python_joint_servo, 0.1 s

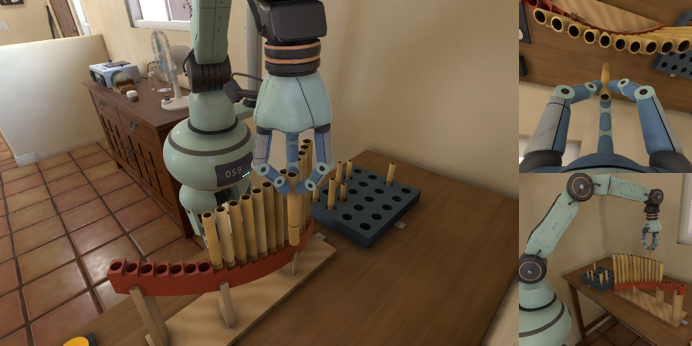R joints 20 29 71 3 73 -98, 537 -190 297, -1 1 -100, 22 98 0, 10, tips 0 -13 146, 11 6 145, -11 6 145. Torso joints 287. Base. Camera 780 -421 520, -69 50 -52, 62 79 -7
arm.servo_j([0.348, 0.511, 1.240, 0.047, 1.282, -1.710])
arm.gripper.move(0.010)
arm.move_thumb(0.000, -0.013, 0.146)
arm.move_index(0.011, 0.006, 0.145)
arm.move_middle(-0.011, 0.006, 0.145)
torso.move(0.287)
base.move(0.000, 0.000, 0.000)

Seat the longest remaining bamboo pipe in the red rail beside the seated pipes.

arm.servo_j([0.437, 0.556, 1.145, 0.051, 1.333, -1.796])
arm.gripper.move(0.000)
arm.move_thumb(0.000, 0.003, 0.137)
arm.move_index(-0.007, -0.005, 0.134)
arm.move_middle(0.007, -0.006, 0.133)
